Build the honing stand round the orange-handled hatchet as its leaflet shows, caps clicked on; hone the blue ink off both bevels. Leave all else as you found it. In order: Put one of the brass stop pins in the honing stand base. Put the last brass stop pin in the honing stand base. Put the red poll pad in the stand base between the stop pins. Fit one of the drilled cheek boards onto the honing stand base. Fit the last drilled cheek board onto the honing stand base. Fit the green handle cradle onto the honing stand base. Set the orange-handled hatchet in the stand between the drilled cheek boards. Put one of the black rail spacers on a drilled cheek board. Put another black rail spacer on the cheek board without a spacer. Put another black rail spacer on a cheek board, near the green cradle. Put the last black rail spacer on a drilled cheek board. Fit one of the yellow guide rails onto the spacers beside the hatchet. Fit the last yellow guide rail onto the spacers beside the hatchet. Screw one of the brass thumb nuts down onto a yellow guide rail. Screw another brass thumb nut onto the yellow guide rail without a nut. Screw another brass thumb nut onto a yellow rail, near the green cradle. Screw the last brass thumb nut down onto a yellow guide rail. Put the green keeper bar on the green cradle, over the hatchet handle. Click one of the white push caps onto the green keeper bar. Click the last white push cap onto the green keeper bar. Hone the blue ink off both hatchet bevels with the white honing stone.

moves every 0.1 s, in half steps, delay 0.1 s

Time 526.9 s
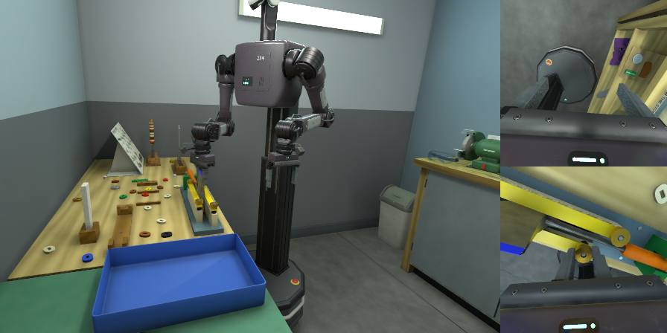C514 R458594527500600500428500570025e472545616 L539587514500600500412500452110e590524587

R501498503500502500500
hold
hold
R501498503500538500500
R501498503500576500500
R501498503500588500500
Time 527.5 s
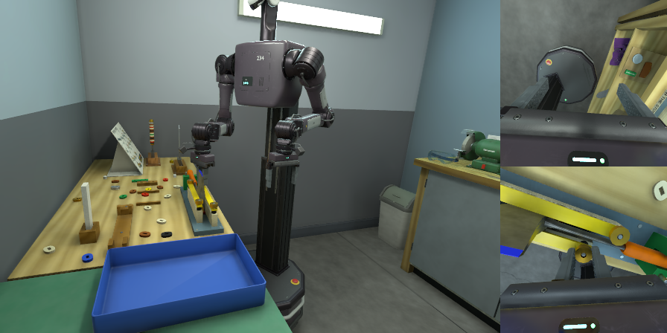C514 R458594527500600500444500583025e471545616 L539587514500600500412500452110e590524588

R501498503500590500500
R501498503500590500500
R501498503500588500500
R501498503500588500500
R501498503500590500500
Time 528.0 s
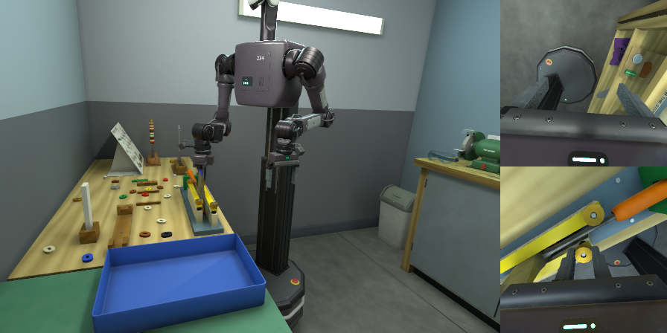C514 R458594527500600500526500597025e467544614 L539587514500600500412500452110e590524588

R501498503500590500500
R501498503500582500513
R501498503500548500500
R501498503500508500500
R501498503500462500500
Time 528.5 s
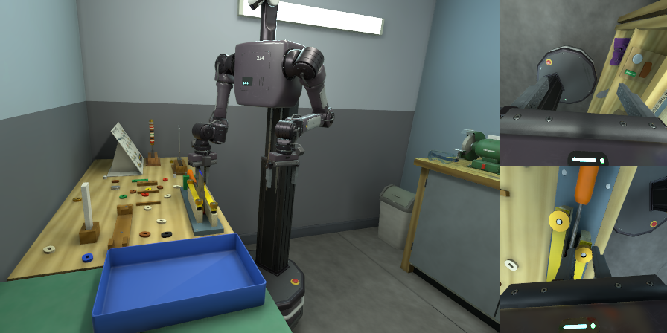C514 R458594527500600500579500562035e464544611 L539587514500600500412500452110e590524588

R499498502500428500500
R499498502500412500500
R500498500500410500500
R502500501500410500500
R501500503498412499500
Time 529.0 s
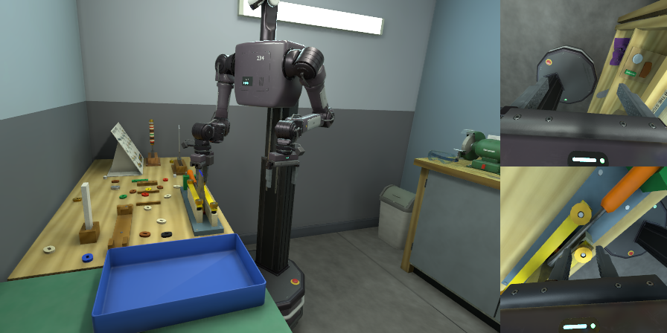C514 R458594527500600500519500598038e468544614 L539587514500600500412500452110e590524588

R501498503498412499500
R502498501500410500462
R502500501500410500500
R499500502500418500500
R499498502500450500500
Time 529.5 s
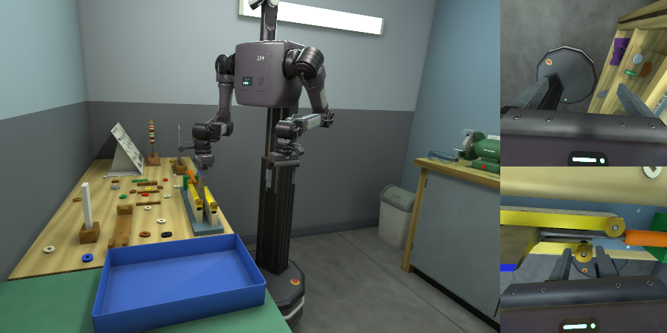C514 R458594527501600500439501579038e471545616 L539587514500600500412500452110e590524587

R501498503500484500500
hold
hold
hold
hold
R501498503500538500500
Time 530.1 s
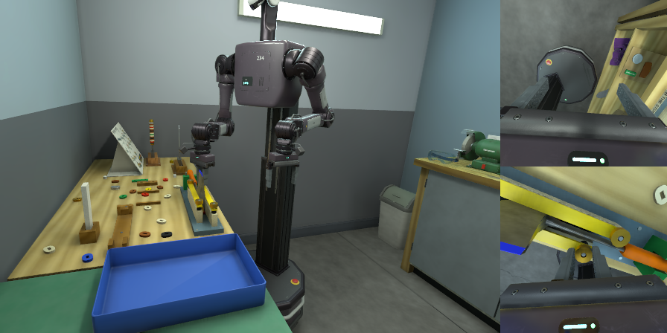C514 R458594527500600500428500570026e472545616 L539587514500600500412500452110e590524588

R501498503500576500500
R501498503500588500500
R501498503500588500500
R501498503500588500500
R501498503500590500500
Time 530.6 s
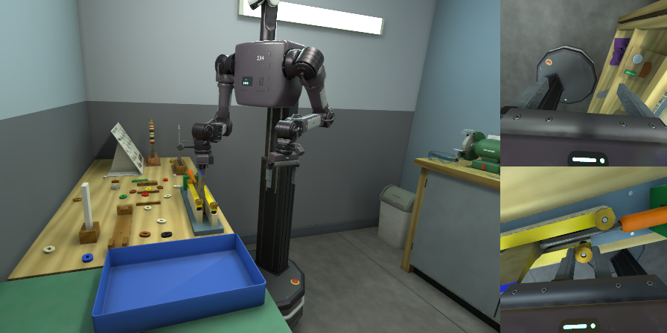C514 R458594527500600499499501600026e469544615 L539587514500600500412500452110e590524588

R501498503500590500500
R501498503500588500500
R501498503500588500500
R501498503500582500512
R501498503501550498500
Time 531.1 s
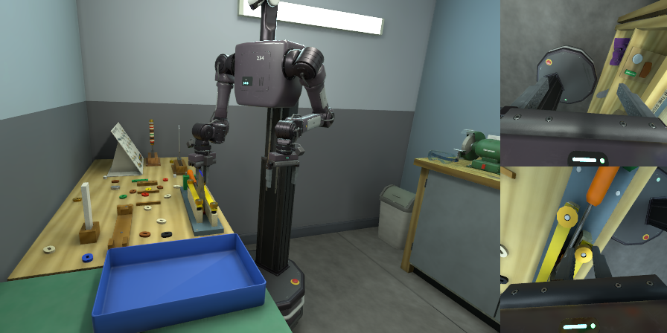C514 R458594527500600499574501567026e465544611 L539587514500600500412500452110e590524588

R501498503501510498500
R501498503500462500500
R499498502499426502500
R499498502500412500500
R501500503500410500500
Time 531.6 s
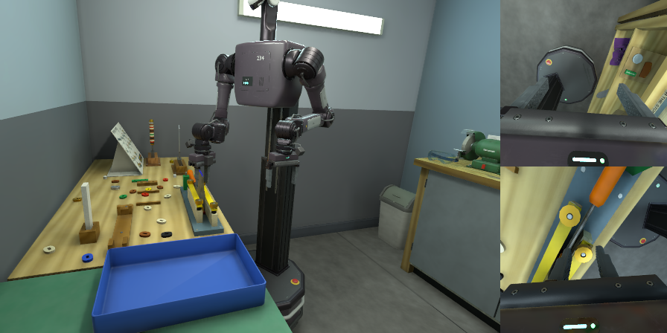C514 R458594527500600500543500590038e466544613 L539587514500600500412500452110e590524588

R502500501500410500500
R500498500500412500500
R501498503500412500500
R501498503498412499462
R502500501498412499500
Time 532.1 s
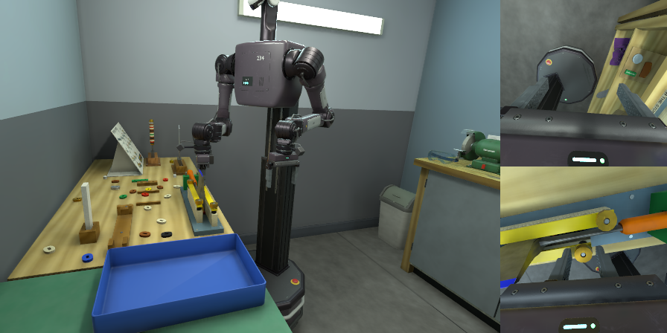C514 R458594527500600500460500592038e470545616 L539587514500600500412500452110e590524588

R502500501500418500500
R499498502499450502500
R499498502500482500500
R499498502500498500500
hold
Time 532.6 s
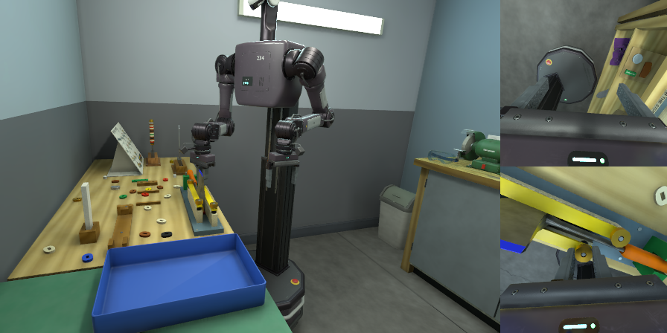C514 R458594527500600500427500569026e472545616 L539587514500600500412500452110e590524587

hold
hold
R499498502500538500500
R499498502500576500500
R499498502500590500500
R499498502500590500500
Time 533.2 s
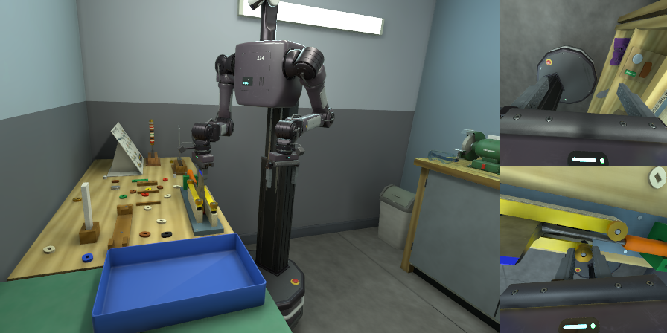C514 R458594527501600500465500594026e470545615 L539587514500600500412500452110e590524587

R499498502500588500500
R499498502500588500500
R499498502500590500500
R499498502500590500500
R499498502500588500500
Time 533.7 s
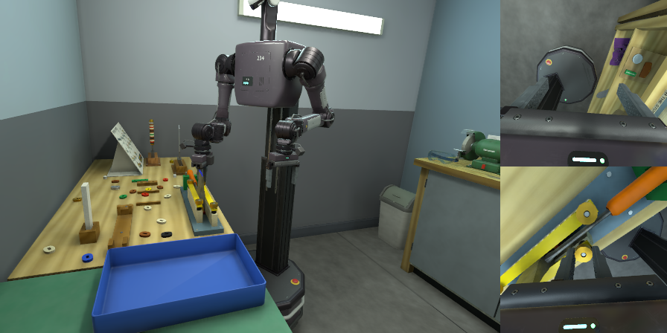C514 R458594527501600500548500588026e467544613 L539587514500600500412500452110e590524587

R498498504500582500512
R498498504500550500500
R500498504502510501500
R500498504502462501500
R501500503500426500500
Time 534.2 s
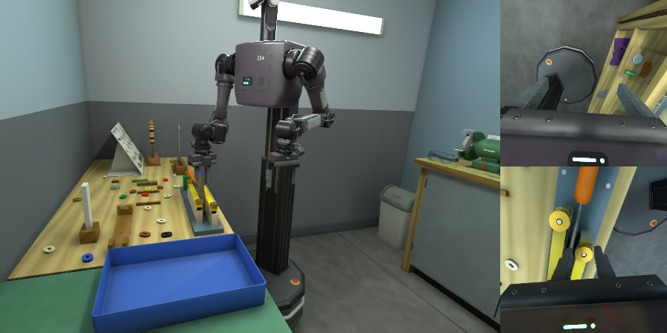C514 R458594527500600500575500567038e465544611 L539587514500600500412500452110e590524588

R502498501498412499500
R502498501500410500500
R501500503500410500500
R502500501500410500500
R502498501500412500500
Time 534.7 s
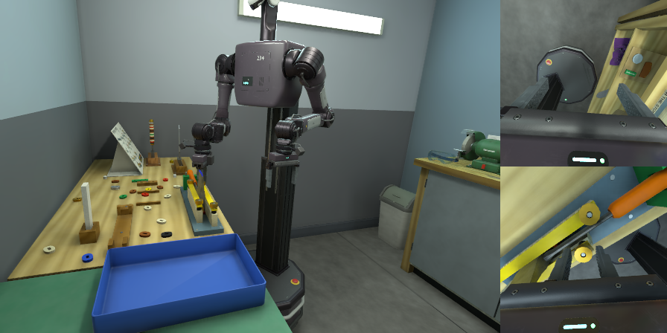C514 R458594527500600500501500600038e469544615 L539587514500600500412500452110e590524588

R499498502498412499462
R501498503498410499500
R501500503500418500500
R499498502499450502500
R501500503500482500500
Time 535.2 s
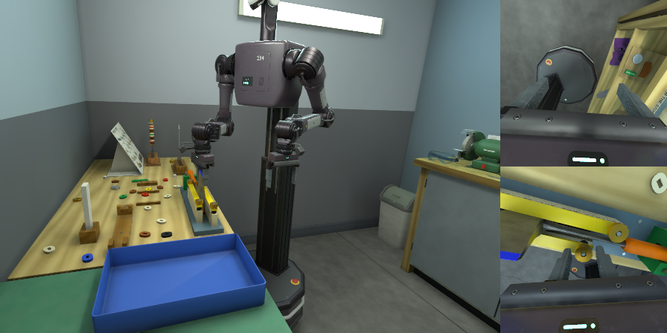C514 R458594527500600500429500570038e472545616 L539587514500600500412500452110e590524587

R501500503500498500500
hold
hold
hold
R501500503500542500500
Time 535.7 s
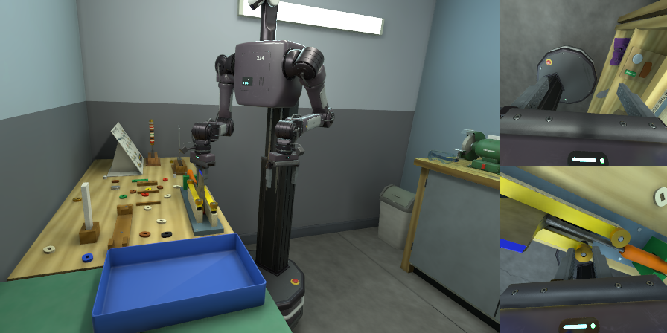C514 R458594527500600500427500568027e472545616 L539587514500600500412500452110e590524587

R501500503500584500500
R501500503500598500500
R501500503500600500500
R501500503500600500500
R501500503500598500500
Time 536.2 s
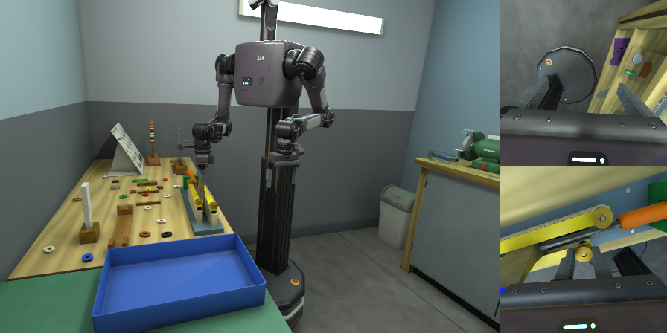C514 R458594527500600500516500599027e468544614 L539587514500600500412500452110e590524588

R501500503500598500500
R501500503500598500500
R501500503500598500500
R501500503500592500511
R501498503500556500500
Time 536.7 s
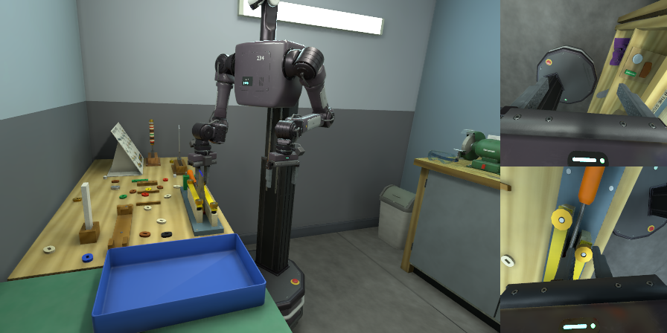C514 R458594527500600500584500555027e464544610 L539587514500600500412500452110e590524588

R501498503500510500500
R501498503498458499500
R499498502498420499500
R499500502500404500500
R500500500500400500500
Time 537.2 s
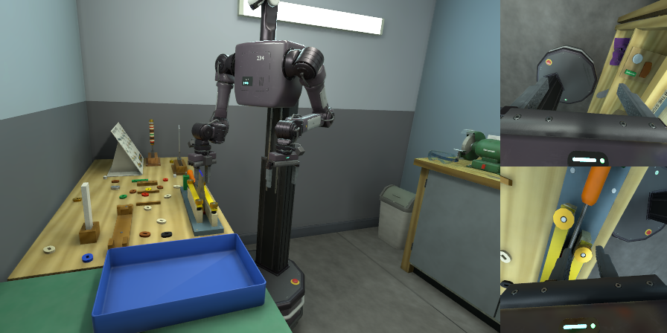C514 R458594527500600500554500584038e466544613 L539587514500600500412500452110e590524588

R502498501500400500500
R501498503500402500500
R501498503500402500500
R502498501498400499462
R500500500498400499500
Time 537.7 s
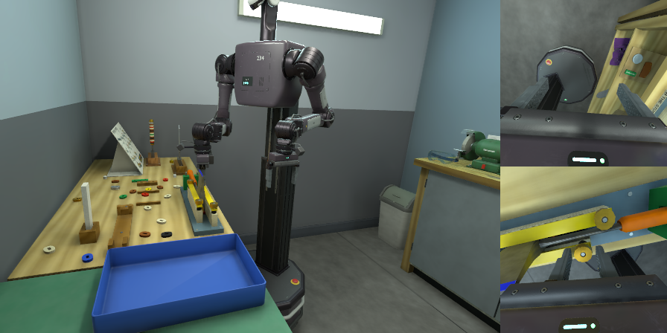C514 R458594527501600500462500593038e470545615 L539587514500600500412500452110e590524588

R501500503499408502500
R499498502499444502500
R499498502500482500500
hold
hold
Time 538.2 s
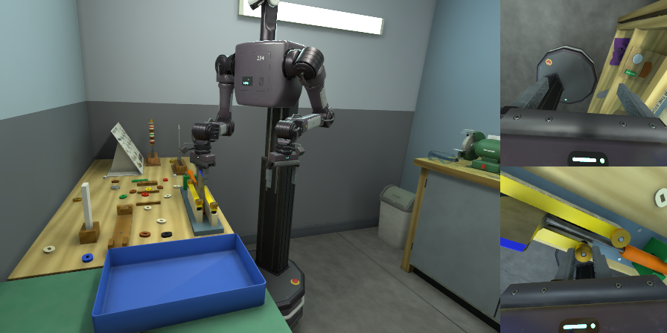C514 R458594527500600500426500567026e472545616 L539587514500600500412500452110e590524587

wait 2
R499500502500542500500
R499500502500584500500
R499500502500598500500
R499498502500600500500
R499498502500600500500
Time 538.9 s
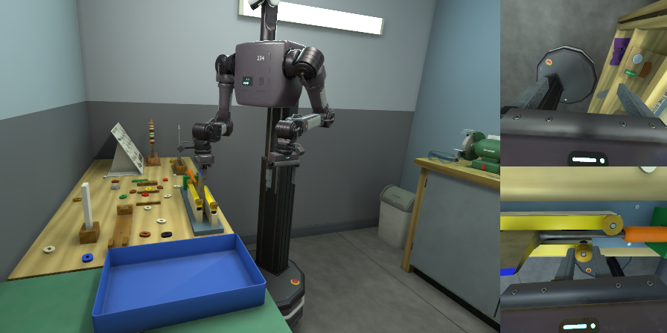C514 R458594527500600500477500597026e469544615 L539587514500600500412500452110e590524587

R499498502500598500500
R499498502500598500500
R499498502500600500500
R499498502500598500500
R498498504500592500512
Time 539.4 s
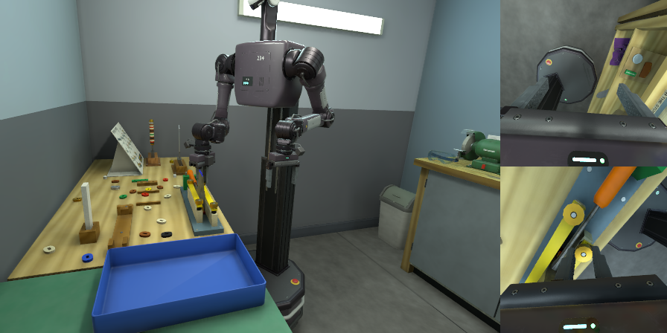C514 R458594527500600500566500575026e465544611 L539587514500600500412500452110e590524587

R500498504500556500500
R500498504500510500500
R500498504500458500500
R501498503500418500500
R501500503500402500500
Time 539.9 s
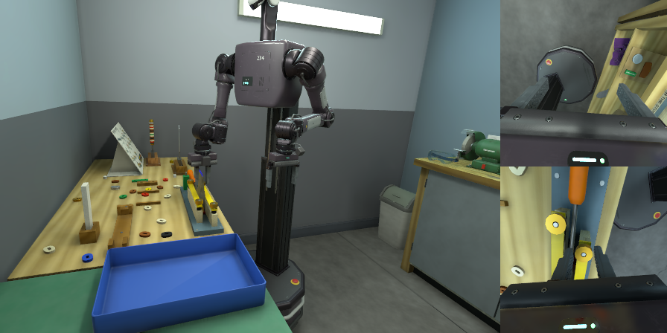C514 R458594527500600500575500566038e465544612 L539587514500600500412500452110e590524588

R502500501500400500500
R502498501500400500500 L500500500
R501498503500400500500
R501500503500400500500
R502500501500402500462
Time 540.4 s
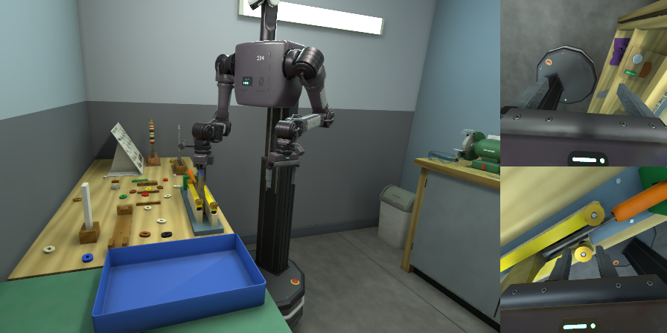C514 R458594527500600500479500598038e469544615 L538587514500600500412500452110e590524587

R500498500498402499500
R501498503498408499500
R501498503500444500500
R501500503500482500500
hold
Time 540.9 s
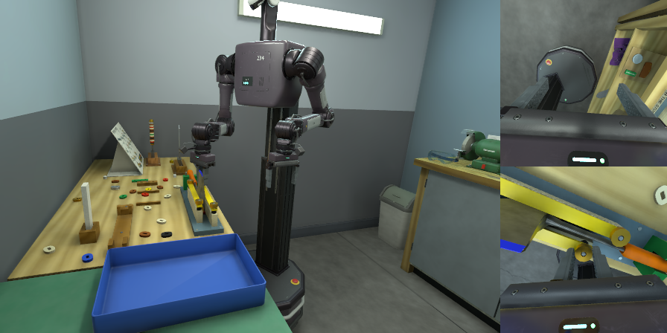C514 R458594527501600500425501567026e472545616 L539587514500600500412500452110e590524587

hold
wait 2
R500500500500542500500
R500500500500584500500
R499500502500598500500
R501500503500600500500
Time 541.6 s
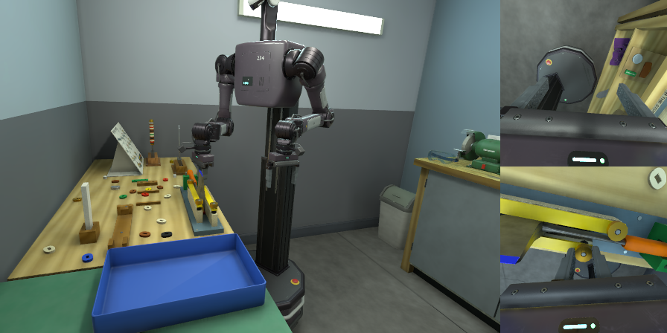C514 R458594527500600500467500594025e470545615 L538587514500600500412500452110e590524587

R499500502500600500500
R499500502500598500500
R499498502500598500500
R499498502500600500500
R501498503500600500500
